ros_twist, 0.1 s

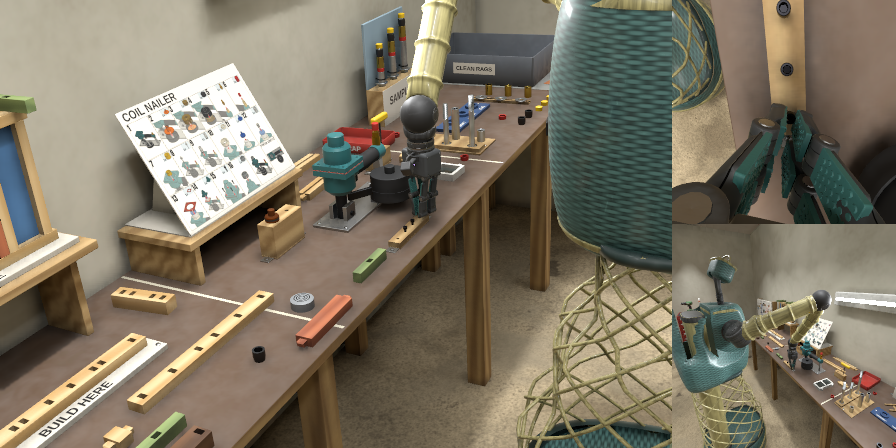R 516 -214 39, 0 0 -100, 87 -49 0, 8. Base. Camera 13 1521 845, 35 -84 -42, -93 -35 -9

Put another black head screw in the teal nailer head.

twist: {linear: {x: 0.000, y: -0.001, z: 0.065}, angular: {x: 0.00, y: 0.00, z: 0.00}}
gripper: {position: 0.000}
cmd_vel: {linear: {x: 0.000, y: 0.000}, angular: {z: 0.00}}
